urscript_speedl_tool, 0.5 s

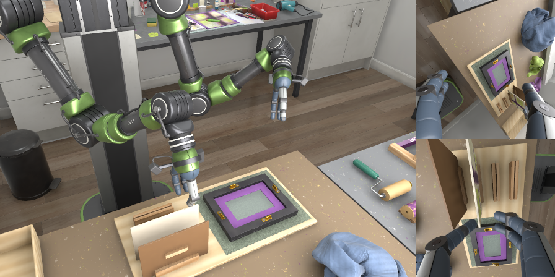R -47 637 614, -1 100 2, -44 -2 90, 30, tips 0 -24 145, 12 23 146, -12 23 146. L 239 605 937, -4 85 -53, -6 -53 -85, 126, tips 0 75 145, 12 -74 147, -12 -74 147. Base. Camera 809, 1 60 80, 100 -1 0

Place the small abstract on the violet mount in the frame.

speedl(in_tool([0.052, -0.018, 0.015, -0.04, -0.01, 0.00]), a=5) # right
rq_move(194) # right
set_thumb([0.000, 0.000, 0.000]) # right
set_index([0.000, 0.000, 0.000]) # right
set_middle([0.000, 0.000, 0.000]) # right
speedl(in_tool([0.000, 0.000, 0.000, 0.00, 0.00, 0.00]), a=5) # left
rq_move(0) # left
set_thumb([0.000, 0.000, 0.000]) # left
set_index([0.000, 0.000, 0.000]) # left
set_middle([0.000, 0.000, 0.000]) # left
set_base([0.000, 0.000, 0.000])
